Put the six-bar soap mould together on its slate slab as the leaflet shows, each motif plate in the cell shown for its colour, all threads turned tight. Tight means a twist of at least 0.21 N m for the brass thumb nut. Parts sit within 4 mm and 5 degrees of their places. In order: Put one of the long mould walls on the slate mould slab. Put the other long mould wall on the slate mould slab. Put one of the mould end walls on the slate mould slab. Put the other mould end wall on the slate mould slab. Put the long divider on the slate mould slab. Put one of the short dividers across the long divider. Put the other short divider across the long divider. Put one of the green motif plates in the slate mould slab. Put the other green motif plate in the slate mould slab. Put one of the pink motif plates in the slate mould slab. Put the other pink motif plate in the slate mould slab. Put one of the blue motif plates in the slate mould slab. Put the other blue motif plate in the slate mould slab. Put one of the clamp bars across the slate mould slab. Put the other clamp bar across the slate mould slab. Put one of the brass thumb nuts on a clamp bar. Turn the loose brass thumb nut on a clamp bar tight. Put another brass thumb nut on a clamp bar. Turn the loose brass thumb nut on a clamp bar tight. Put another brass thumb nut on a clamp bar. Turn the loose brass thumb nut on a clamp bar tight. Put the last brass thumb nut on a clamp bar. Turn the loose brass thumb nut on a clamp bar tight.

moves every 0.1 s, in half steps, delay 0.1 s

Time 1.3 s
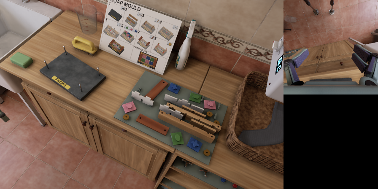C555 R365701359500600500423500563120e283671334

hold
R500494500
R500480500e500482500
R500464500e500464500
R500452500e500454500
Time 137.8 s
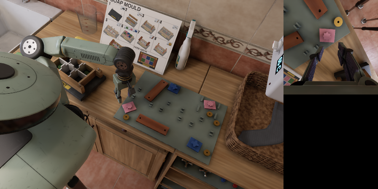C555 R495708387500600500410500456044e406657406

R525528481498506498500
R510518494
R502512498
R500506500
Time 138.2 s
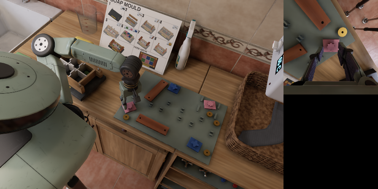C555 R500713383500600500408500460044e415659411

R500504500
hold
hold
hold
R500512500
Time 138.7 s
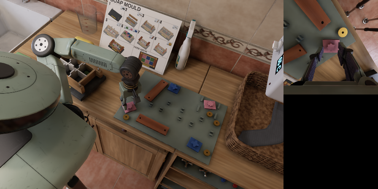C555 R500714383500600500408500460044e414659411

R500524500
R500524500
R500514500
R500506500
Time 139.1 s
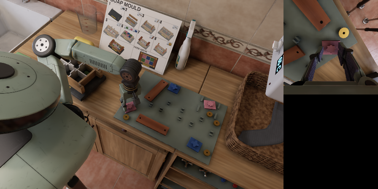C555 R500718383500600499408500460044e414661412

hold
hold
R498500500500500500460
R498500500500500500460
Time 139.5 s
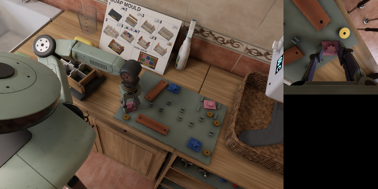C555 R500719383500600500408500460044e414661412

R500500500500500500460
R500500500500500500463
hold
hold
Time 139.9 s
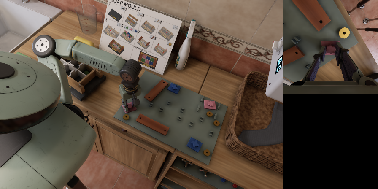C555 R500719383500600500408500460028e414661412

hold
hold
R498480502
R492458508502496500500
R469444525502478500500
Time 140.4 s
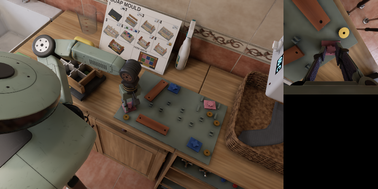C555 R500717383500600499408500460028e414661411

R441442544500456502500
R420450561498442500500
R408456573500432500500
R402460575500428502500
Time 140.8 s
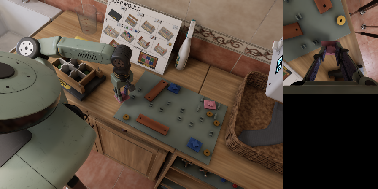C555 R489705392501600500424501436028e400658403

R402462573500428502500e425486422
R404464575500428502500e438484424
R402468575500428502500e452486432
R400476577502428502500e458502447
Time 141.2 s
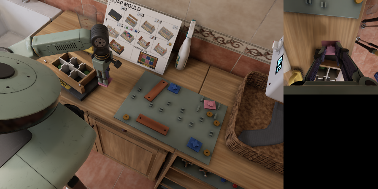C555 R468697409501600500468500405028e382656386

R397486579502426502500e465508455
R401496579500428502500e475498459
R399502579500428502500
R399504579502428502500e485506478
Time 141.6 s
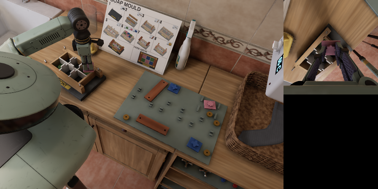C555 R446693425501600499522499402028e374657376

R400504577502430502500e490510490
R408506571502436502500e496500494
R418506565502442502500
R443512546502460502500
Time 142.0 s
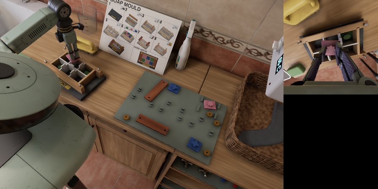C555 R424694442501600499568499427028e372658373

R467520529502478502500
R488520512502492502500
R498512504
R500506502
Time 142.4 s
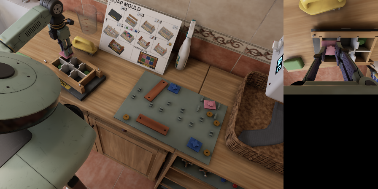C555 R416697449500600500581500442028e372658373

R500504502
hold
hold
hold
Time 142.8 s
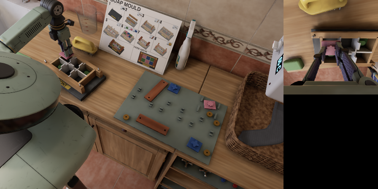C555 R416698449500600501581500442028e372659373

R500504500
R502508500
R502510500
R502512500
R500512500
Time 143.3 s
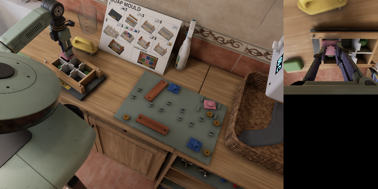C555 R416699449500600501581500442028e371659373

R500512500
R500510500
R500510500
R500512500500502500500
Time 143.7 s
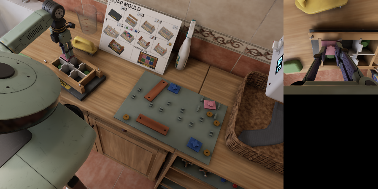C555 R416702449500600501581500442028e371661373

R500512500
R500510500
R500510500
R500512500
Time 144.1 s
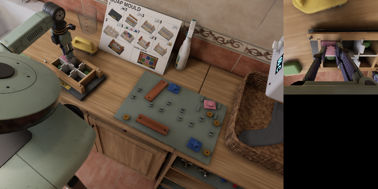C555 R416705449500600500581500441028e370662373

R500512500
R500512500
R500512500
R500510500
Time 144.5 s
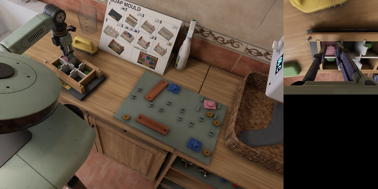C555 R416707449500600501581500441028e370663373

R500510500
R500512500
R498512500
R498510500
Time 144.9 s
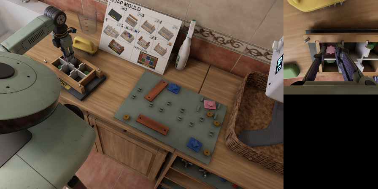C555 R416710449500600500581500441028e369664373

R500506500
hold
hold
R500500500500500500510
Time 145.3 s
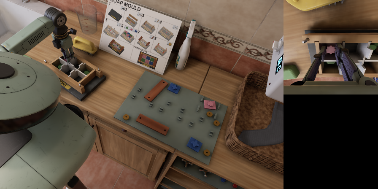C555 R416711449500600501581500441028e369665373

R500500500500500500503
hold
hold
hold
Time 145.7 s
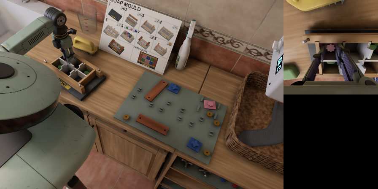C555 R416711449500600500581500441031e369665373

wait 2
R500490500500500500494
R500476500
R502454498
R510440496500498500519
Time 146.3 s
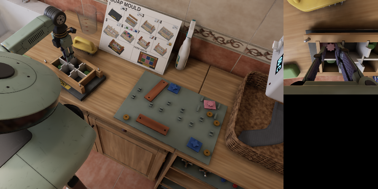C555 R416709449500600500581500441025e370664373

R542442487500496500500
R579454477500494500500e525476523
R605478469498492502500e525492535
R611494466498492500500e529496541
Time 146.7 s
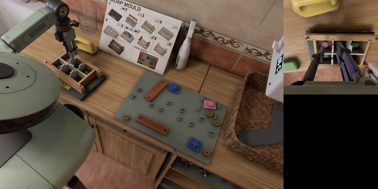C555 R425697446500600501582500443039e373658375

R617500464500492500500e534496547
R615500464500490500500e538506555
R617500464500490498500e546500557
R615502466498490498500
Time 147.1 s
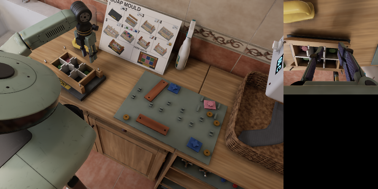C555 R450696438499600501586501449044e381657385

R617502464500490498500e562496558
R619504464500490498500e568504562
R617506466500490498500e574490552
R615504464500490498500e581478543
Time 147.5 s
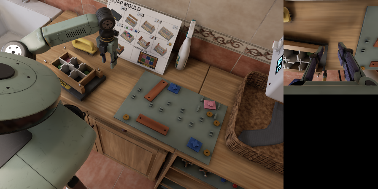C555 R476696430500600500590501456044e394656398

R613504464500492498500e588500551
R617506464500492498500e596508551
R617508466500490500500e599498539
R615506466500490500500e605510539
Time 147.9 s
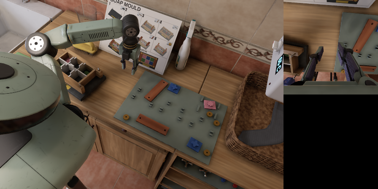C555 R501698423500600500592500462044e414654408

R615506464500490498500e607514533
R619510464500490498500e609504520
R615508466502492498500
R617506464502492498500
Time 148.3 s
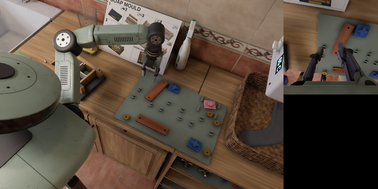C555 R526699415499600500595501469044e438655415

R617506464500490498500
R617506466500490498500
R619508466500490498500
R617510466502490498500
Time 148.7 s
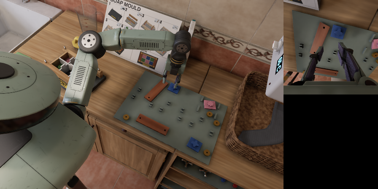C555 R552701407499600499597501476044e463654412

R617516466502490498500
R615522466502492498500
R615526468502492496500
R609526470502490496500
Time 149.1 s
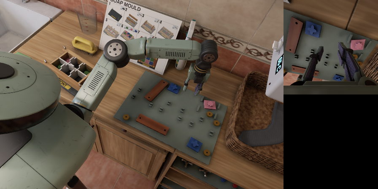C555 R577704399498600500599501483044e489657403

R599526473500490498500
R583524477502494498500
R556524486502496498500
R528524495
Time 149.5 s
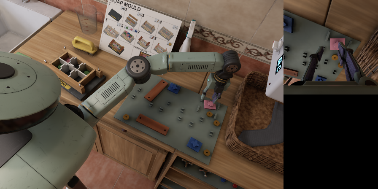C555 R599710392499600499599501489044e510664388

R510518504
R504510504
R500506504
hold
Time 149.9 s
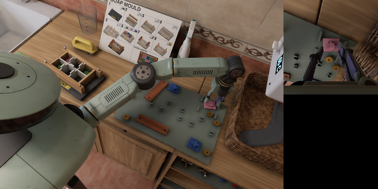C555 R602714391499600500600501490044e514667385

hold
hold
R500512502
R500524504
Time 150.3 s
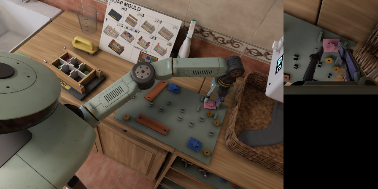C555 R602714391500600500600500490044e513667386

R500526504
R500516502
hold
hold
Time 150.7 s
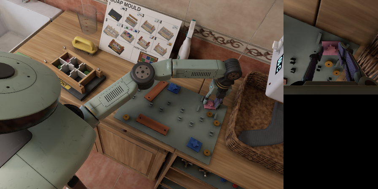C555 R602719392499600500600500490044e513669387

R500500500500500498460
R500500500500500498460
R500500502500500500460
R500500500500500502461
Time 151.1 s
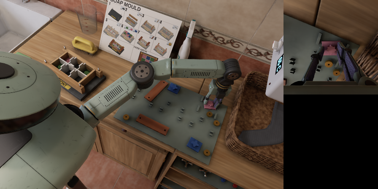C555 R602719392500600500600500490036e512668388

hold
R500500500500500500500
hold
hold
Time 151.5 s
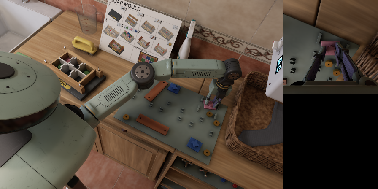C555 R602719392500600500600500490028e513669388

R498480500
R490460502
R462446507500504500500
R428444514500506500500
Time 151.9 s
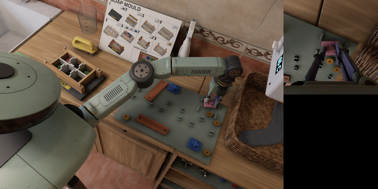C555 R601713392500600500599500490028e512667387

R405450519498508500500
R389458522498510502500
R383462522498510502500
R381466522498510502500
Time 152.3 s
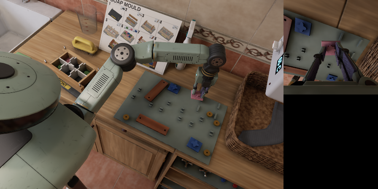C555 R579703397501600501599499483028e493657401

R379476522498510502500e389494548
R379486524498510502500e394520549
R377490526498512504500e389520540
R375492524498512504500e387510526
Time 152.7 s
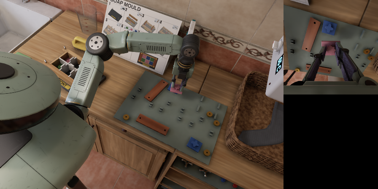C555 R553698402501600501597499476028e468655412

R377494522498510502500
R377494524498510502500
R375492524500510502500
R375492524500510502500e377504486
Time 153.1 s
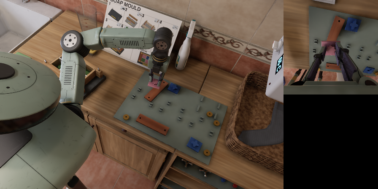C555 R527697407501600500595499468028e442657416

R375494524498512502500
R375494524498512502500
R377494524498510502500e389520466
R375494524498510502500e390510452
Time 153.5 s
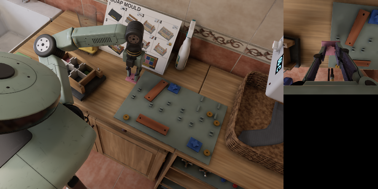C555 R500695412501600500592499460028e416660412

R375492524500510502500e390496434
R377494524500510502500e395488421
R375494524500512502500e401496417
R375496524500512502500e413498415
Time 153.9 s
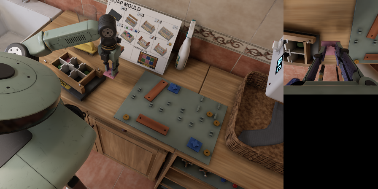C555 R473694417500600500589500454028e392661399

R375498524498510502500e423502414
R377500524498510502500e433496410
R375502524500510500500e443496408
R379504524500510500500e453496413
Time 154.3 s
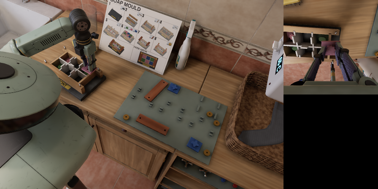C555 R446693423500600500584500446028e375661380

R393504521500510502500e466502433
R407506519500508502500e478492441
R436512512e487494458
R464518507502502502500e489504478
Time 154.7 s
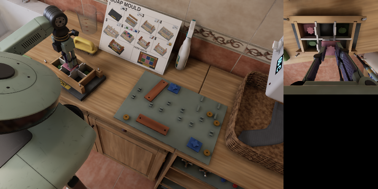C555 R424695427501600499581499441028e367661364

R486518504
R496512502
R500506500
hold
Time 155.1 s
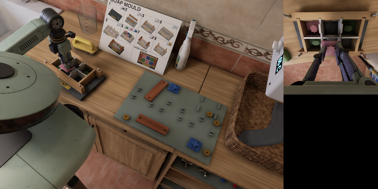C555 R421698428500600500580500440028e365662361

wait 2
R500504500
R502508500
R502510500498498500500
R502510500
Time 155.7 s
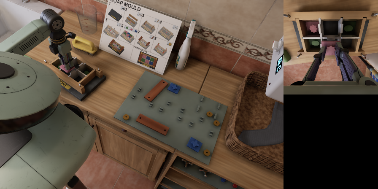C555 R421699427500600500580500441028e365662361

R500512500
R500512500
R500510500
R500510500
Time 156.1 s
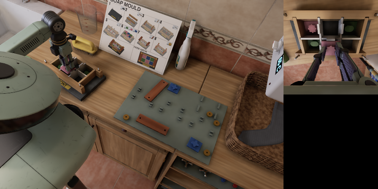C555 R421701428500600499581500441028e365663361

R500512498
R500512498
R500510500
R500510502
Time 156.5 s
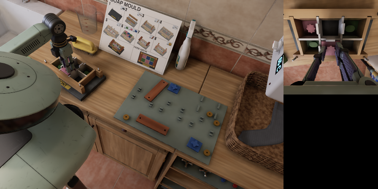C555 R421704427500600499581500441028e364664361

R500512500
R500512500
R500510500
R500510500
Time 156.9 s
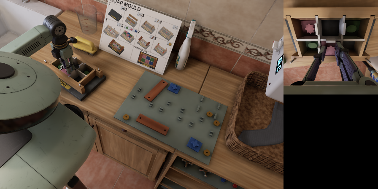C555 R421706427500600499581500441028e364665361

R500512500
R500510500
R500508500
R500506500
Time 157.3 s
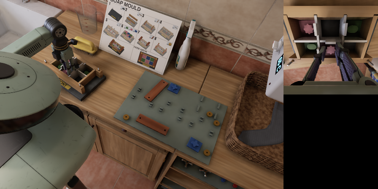C555 R421709427500600499581500441028e363667361

R500502500
hold
hold
R500500500500500500510
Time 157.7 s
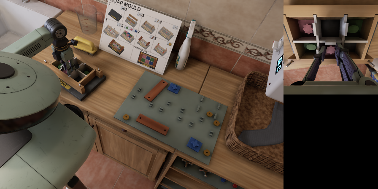C555 R421709427500600499581500441028e363667361

R500500500500500500504
hold
hold
hold
